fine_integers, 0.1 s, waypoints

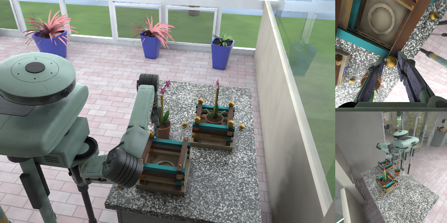R 460 176 158, 0 0 -100, -91 -42 0, 31. Base. Camera 688 -748 967, -14 80 -59, 99 17 0
45976,17646,15806,26507,-16851,-59,3085,0,0,0

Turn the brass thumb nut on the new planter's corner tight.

45912,17676,15708,29847,-9748,-54,3090,2,-38,1
